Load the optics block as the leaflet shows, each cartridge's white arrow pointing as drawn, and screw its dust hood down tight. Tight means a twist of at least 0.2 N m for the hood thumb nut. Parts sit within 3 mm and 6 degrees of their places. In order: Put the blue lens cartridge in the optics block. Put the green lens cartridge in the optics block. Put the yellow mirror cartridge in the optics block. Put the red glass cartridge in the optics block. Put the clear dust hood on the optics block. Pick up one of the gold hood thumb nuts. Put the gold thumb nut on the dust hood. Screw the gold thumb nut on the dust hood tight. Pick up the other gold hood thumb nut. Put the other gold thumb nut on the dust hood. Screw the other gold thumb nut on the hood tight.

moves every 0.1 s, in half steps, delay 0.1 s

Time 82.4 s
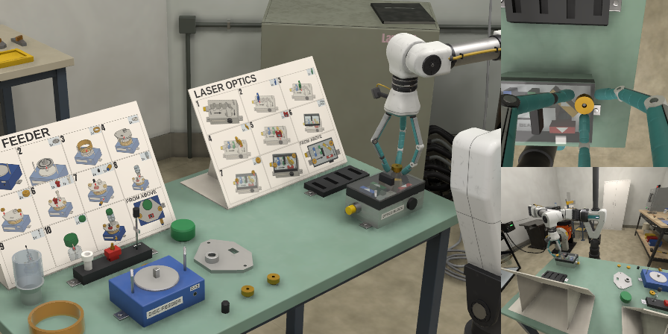C524 R594707713500600500598500520031t500479699i519511699m481511700e685631722

R501498497502544499500t500499500i496498500m505498500
R499498498503576501500i496498500m501500500
R499498498501608502500t500506498i494497498m506496497e504490495
R499498498501632502500t500513497i487494495m514491494
R498498497500642500500i487494495m514490494
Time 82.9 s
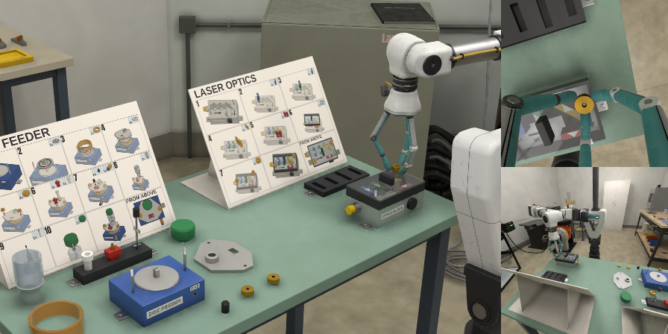C524 R594707713500600500596500472022t500483699i515507699m486510700e685629722

R500498496500646500500t500510497e505492497
R500498496500648500500i487495495m513488495
R500496496500648500500i486496495e503488496
R498498497500648500500t500511496i484495494m514487494
R498496497500648500500t500513496i482494494m516486493e503488496
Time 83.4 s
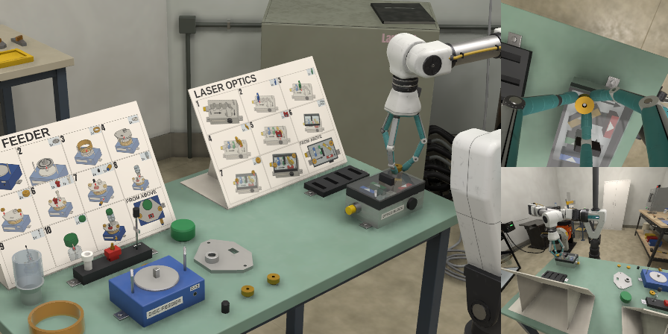C524 R594707713500600500527500404020t500484699i515506699m486511699e685627722

R498496497501648502500t500515495i481493493m518485492
R498496497501648502500
R498496497503648501500i480494493e503488496
R496496497500648500500
R497496499500648500500
